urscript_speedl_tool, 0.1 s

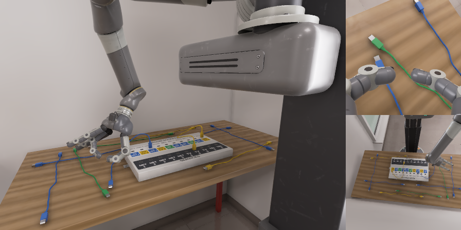R -254 311 637, -33 79 -52, -94 -26 21, 21, tips 0 -24 158, 30 122 159, 0 21 160, -30 123 158. Base. Camera 404, 0 23 97, 100 1 0

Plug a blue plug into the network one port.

speedl(in_tool([-0.040, -0.054, 0.046, 0.91, 0.16, -0.81]), a=5)
rq_move(219)
set_thumb([0.000, 0.000, 0.000])
set_index([0.000, 0.000, 0.000])
set_middle([0.000, 0.000, 0.000])
set_ring([0.000, 0.000, 0.000])
set_base([0.000, 0.000, 0.00])
